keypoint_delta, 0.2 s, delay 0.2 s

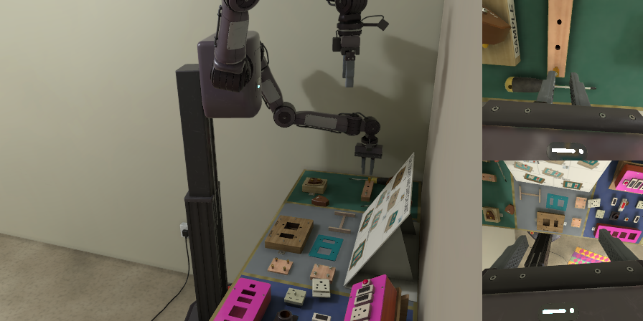R 289 268 1213, 0 100 0, -15 0 -99, 110. L 507 791 1706, -1 100 0, -93 -1 37, 22. Base. Camera 870, -2 38 92, 100 6 0

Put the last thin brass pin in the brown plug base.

R498499500500501500500501500 L511508500502501501502500501
